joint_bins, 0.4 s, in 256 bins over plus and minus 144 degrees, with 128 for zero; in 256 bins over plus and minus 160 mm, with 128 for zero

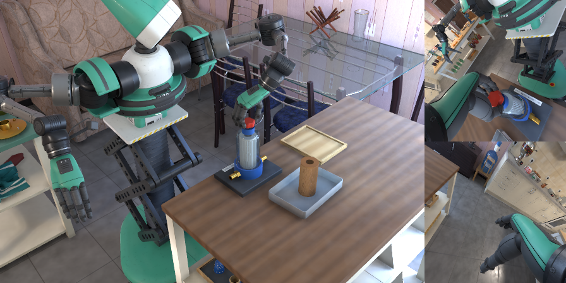R joints 79 120 -64 131 -96 58 -147, 370 -449 211, 0 1 -100, 97 -25 0, 96, tips 15 -12 123, 21 106 124, 4 106 125, -13 107 122, -28 104 102. L joints 119 53 -103 102 138 -81 -76, 415 133 228, 0 0 -100, 51 86 0, 35, tips 15 -23 124, 21 -72 125, 4 -75 126, -13 -68 122, -28 -70 109. Torso joints 228. Base. Camera 1259 -702 968, -64 52 -57, 65 76 -5

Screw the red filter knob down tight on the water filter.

128 128 128 128 128 128 128 255 128 128 128 128 128 128 128 128 128 128 128 128 128 128 128 125 115 130 118 126 106 96 52 128 127 128 128 129 128 128 128 128 128 128 128 128 128 128 128 128 128 128
